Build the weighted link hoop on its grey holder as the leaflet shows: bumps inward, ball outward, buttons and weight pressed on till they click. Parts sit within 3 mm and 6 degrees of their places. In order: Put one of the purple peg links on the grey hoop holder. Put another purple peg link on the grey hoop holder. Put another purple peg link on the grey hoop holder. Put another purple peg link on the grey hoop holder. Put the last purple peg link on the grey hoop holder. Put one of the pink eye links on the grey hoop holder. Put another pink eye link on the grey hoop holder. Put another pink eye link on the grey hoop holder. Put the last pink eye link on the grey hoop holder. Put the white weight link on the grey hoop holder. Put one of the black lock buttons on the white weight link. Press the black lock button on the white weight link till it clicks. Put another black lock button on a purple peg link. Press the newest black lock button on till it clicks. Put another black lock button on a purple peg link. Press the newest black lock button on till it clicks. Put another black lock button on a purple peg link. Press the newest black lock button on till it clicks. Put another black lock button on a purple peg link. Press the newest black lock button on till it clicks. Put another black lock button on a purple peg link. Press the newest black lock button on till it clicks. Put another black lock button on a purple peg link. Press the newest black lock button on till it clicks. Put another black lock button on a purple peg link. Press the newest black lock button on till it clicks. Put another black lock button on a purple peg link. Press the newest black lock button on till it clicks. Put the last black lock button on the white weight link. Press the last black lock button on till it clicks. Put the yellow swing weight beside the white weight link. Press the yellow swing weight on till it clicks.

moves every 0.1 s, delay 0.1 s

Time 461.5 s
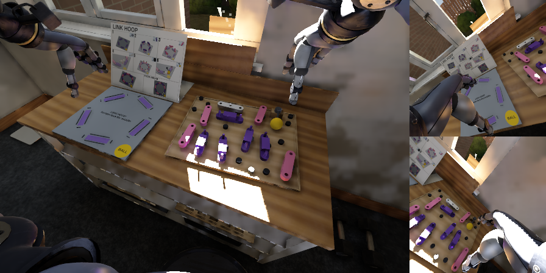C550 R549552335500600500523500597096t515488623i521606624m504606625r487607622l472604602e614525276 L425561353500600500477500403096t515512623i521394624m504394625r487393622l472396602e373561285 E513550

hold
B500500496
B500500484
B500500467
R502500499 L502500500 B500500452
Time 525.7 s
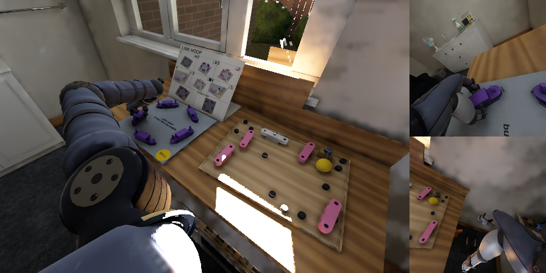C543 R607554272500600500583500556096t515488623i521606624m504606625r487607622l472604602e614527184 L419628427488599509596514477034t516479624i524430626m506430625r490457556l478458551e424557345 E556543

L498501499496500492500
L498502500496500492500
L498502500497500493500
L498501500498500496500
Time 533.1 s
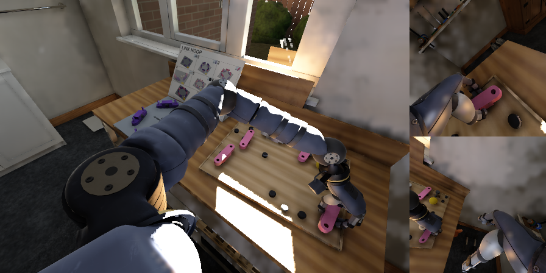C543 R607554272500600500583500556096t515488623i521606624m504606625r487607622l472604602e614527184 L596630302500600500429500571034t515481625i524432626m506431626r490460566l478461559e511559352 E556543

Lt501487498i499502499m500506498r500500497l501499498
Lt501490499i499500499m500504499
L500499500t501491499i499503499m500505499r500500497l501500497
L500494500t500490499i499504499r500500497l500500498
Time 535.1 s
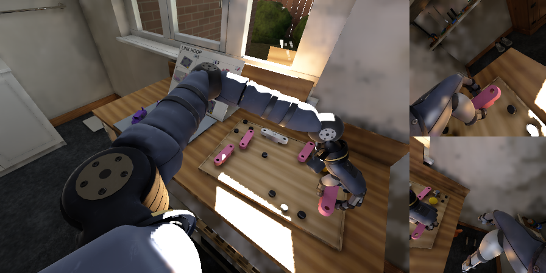C543 R607554272500600500583500556096t515488623i521606624m504606625r487607622l472604602e613527184 L587614310501600500423501563032t515479625i524433625m506431626r490458556l478458551e501550356 E556543

L453499545501478500500t500487497i499505499m500508497r500499500
L453500545501475500500t501486497m500509497
L454500545500473500500t501485497
L454500545500470501500
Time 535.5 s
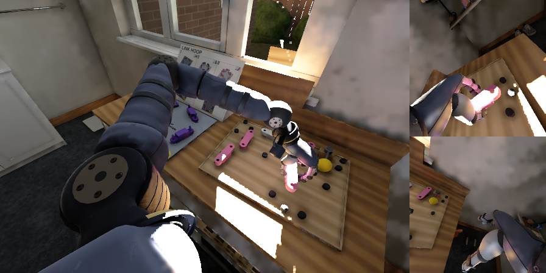C543 R607554272500600500583500556096t515488623i521606624m504606625r487607622l472604602e614527184 L568613329501600501406501534031t515479624i524434625m507432625r490457556l478458551e474547361 E556543

L455500545501468501500
L457500543501467501500m499509497
L459499541501466501500
L462499538501465501500
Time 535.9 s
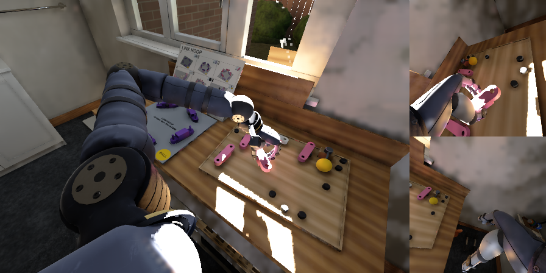C543 R607554272500600500583500556096t515488623i521606624m504606625r487607622l472604602e614527184 L549613348500600502401500487031t515479624i524434625m506432625r490457556l478458551e449550358 E556543

L464500537501465501500
L465501535500466501500
L466500534500466501500
L468499533501466501500
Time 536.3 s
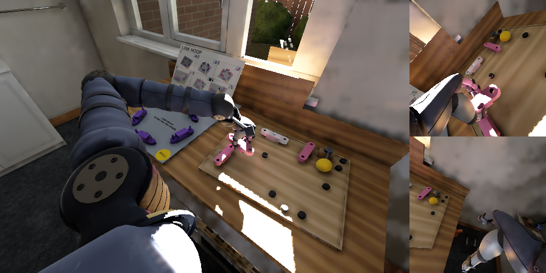C543 R607554272500600500583500556096t515488623i521606624m504606625r487607622l472604602e614527184 L533613364499600501420500440031t515478624i524434625m506432625r490457556l478458551e435553352 E556543

L470500531501465501500
L471500530500465502500
L472500529500466502500
L473500528500466501500
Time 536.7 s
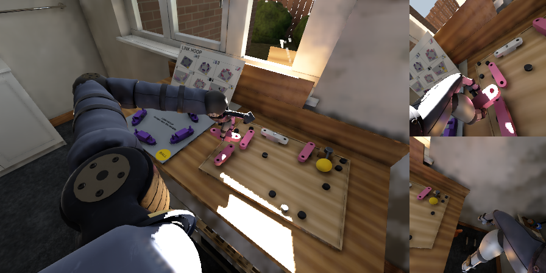C543 R607554272500600500583500555096t515488623i521606624m504606625r487607622l472604602e614527184 L519613378497600501465500406031t515478624i524434625m506432625r490457556l478458551e431554350 E556543

L473500528500465501500
L474500527500465502500
L475500526500466502500
L476500525500466501500
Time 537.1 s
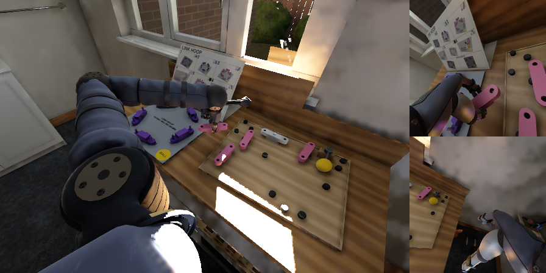C543 R607554272500600500583500555096t515488623i521606624m504606625r487607622l472604602e614527184 L507613390497600499516499401031t515478624i524434625m506432625r490457556l478458551e433553351 E556543

Re500500500 L477499524500466501500e515494508
L476500524499465501500
L477498524500465501500
L477501522499466502500
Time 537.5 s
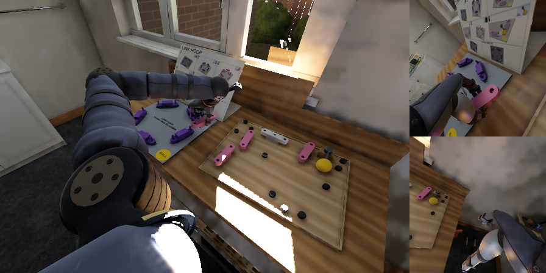C543 R607554272500600500583500556096t515488623i521606624m504606625r487607622l472604602e614527184 L498613399497600497557499418031t515478624i524434625m506432625r490457556l478458551e438552354 E556543

L478500522500466501500
L478503522500466500500
L479507521500468500500t499488497i500504499m500508497
L485513515499477501500t499490498i500503499
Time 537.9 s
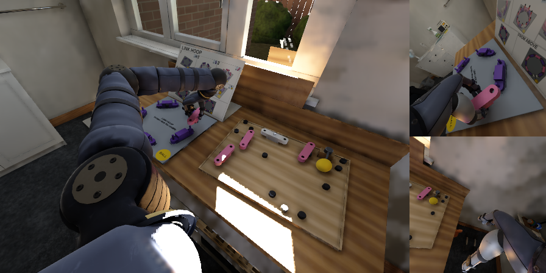C543 R607554272500600500583500555096t515488623i521606624m504606625r487607622l472604602e614527184 L489615409499600495590499456031t515478624i524434625m506432625r490457556l478458551e445551356 E556543

L491516509500486501500t499488498i499504499
L496512503t500487497m500509497
L499504500500498500500
hold
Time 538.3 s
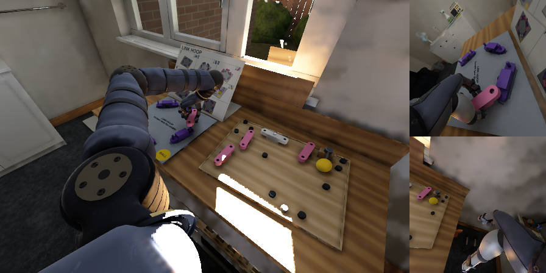C543 R607554272500600500583500555096t515488623i521606624m504606625r487607622l472604602e614527184 L485620412499600494596500473031t515479624i524434625m506432625r490457556l478458551e450552358 E556543

hold
hold
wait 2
L501502501501501500500
L502504502502501501500
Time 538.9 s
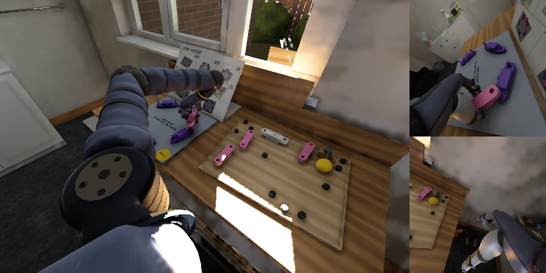C543 R607554272500600500583500555096t515488623i521606624m504606625r487607622l472604602e614527184 L485620412499600494596499473031t515479624i524434625m506432625r490457556l478458551e450552358 E556543

L502504501
L501504500
L500504499
L499504499
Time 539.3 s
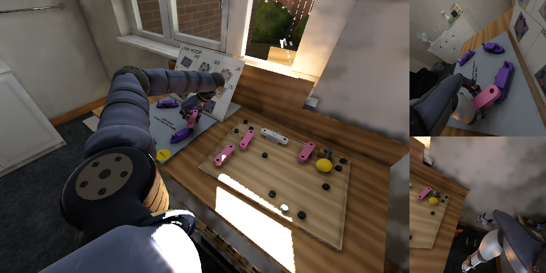C543 R607554272500600500583500556096t515488623i521606624m504606625r487607622l472604602e614527184 L486622413498600496596501473031t515479624i524434625m506432625r490457556l478458551e451553359 E556543

L500506500e501498501
L500509500e502499501
L500510500e502501501
L500510500e503502501
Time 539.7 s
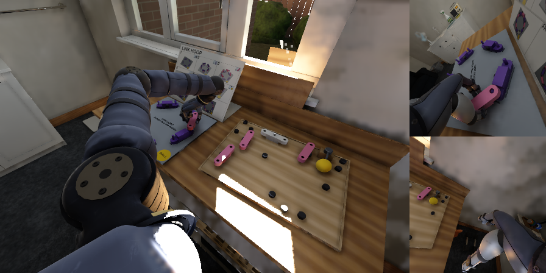C543 R607555272500600500583500555096t515488623i521606624m504606625r487607622l472604602e614527184 L486625413498600496596501473031t515479624i524434625m506432625r490457556l478458551e452553359 E556543

L500507500
L500505500
hold
hold
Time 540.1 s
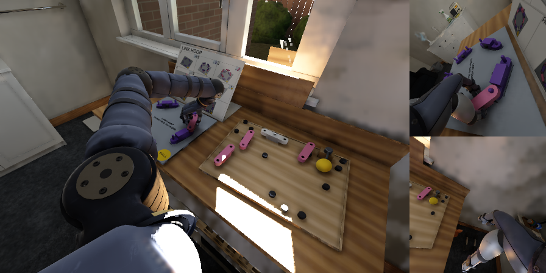C543 R607554272500600500583500555096t515488623i521606624m504606625r487607622l472604602e614527184 L486628413498600496596501473031t515479624i524434625m506432625r490457556l478458551e453554359 E556543

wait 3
Lt500493499i500502500m500505499
L500499500t499500500i500501500m500501500
L500498500t500502500i500499500m500499500
L500496500t500502500i500497500m500497500
L500490500t500503500i500495500m500496500
L502483499500501500500t500507500i500489500m500491500r500501502l500501501
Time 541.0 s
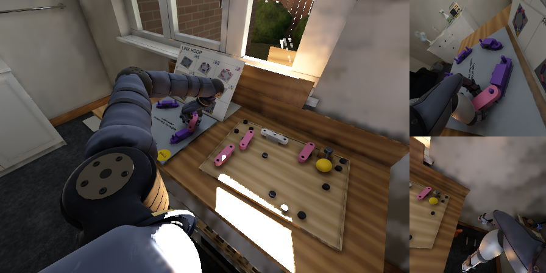C543 R607554272500600500583500556096t515488623i521606624m504606625r487607622l472604602e614527184 L486627413498600496596501473035t515481624i524432626m506430626r490457556l478458551e453553359 E556543

L510476499500507500500t500512500i500484500m500486500r500501504l501503503
L520473499500515500500t501508500l500501504
L531480498500524500500r500501506l500501503
L539491496500530499500r500501505l500500502
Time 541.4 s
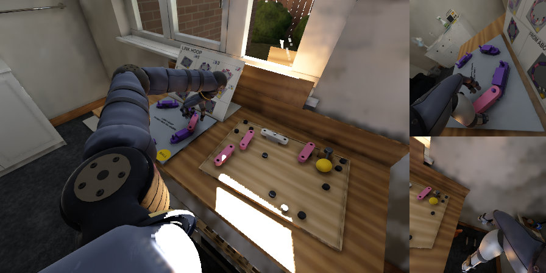C543 R607554272500600500583500555096t515488623i521606624m504606625r487607622l472604602e614527184 L490618412498600496593501462060t515491624i524416626m506416626r490458560l478460554e452551359 E556543

L542498495500533499500r500501505l500500503
L542500495501533500500m501500500r500500502e506497501
L541500494501533500500r500500501l501500502e506495501
L541499493500533499500l501500502
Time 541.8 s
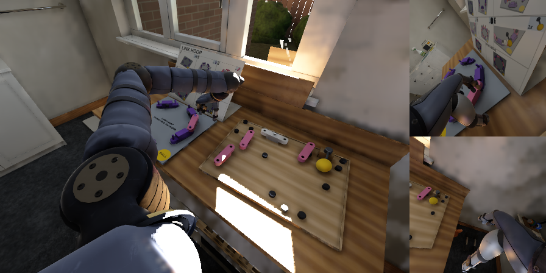C543 R607554272500600500583500556096t515488623i521606624m504606625r487607622l472604602e614527184 L507616411497600498566501425063t515492624i524415626m506415626r490460565l478460557e454550359 E556543

L540500492500533499500
L540500491500533499500
L539500490500533499500
L539500490500533499500
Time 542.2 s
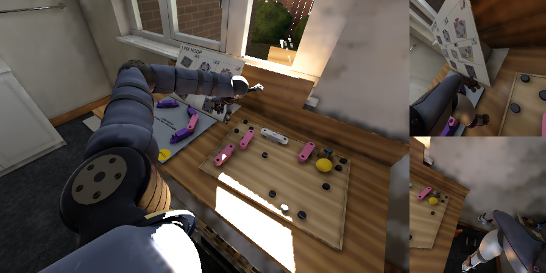C543 R607554272500600500583500556096t515488623i521606624m504606625r487607622l472604602e614527184 L524616407496600499523500403063t515492624i524415626m507415626r490460566l479460559e456549360 E556543

L539500489500532499500e506497501
L539500487500532499500e507495501
L538500486500533499500
L537500486499533499500
